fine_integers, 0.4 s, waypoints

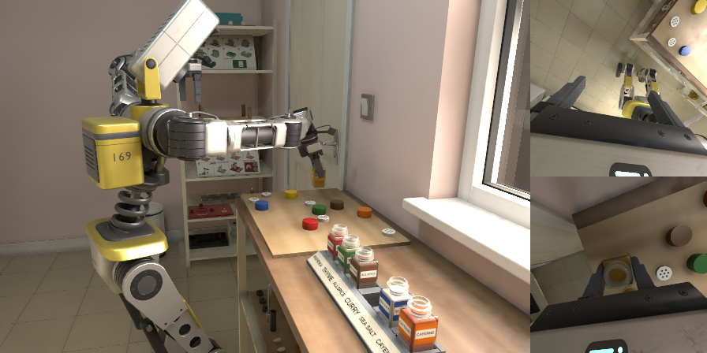R 624 -48 100, 28 -15 -95, -47 -88 0, 44. L 280 260 360, 0 0 -100, 0 -100 0, 110. Base. Camera -340 -1083 452, 56 79 -25, 82 -58 0
62438,-4812,10000,29383,-7412,4703,4357,28032,25993,35978,31396,12,10,11000,0,0,0

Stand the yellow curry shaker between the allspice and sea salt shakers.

57464,-12536,12596,28550,-9540,4455,3357,28018,25937,35997,31409,12,14,11000,-1,-1,2
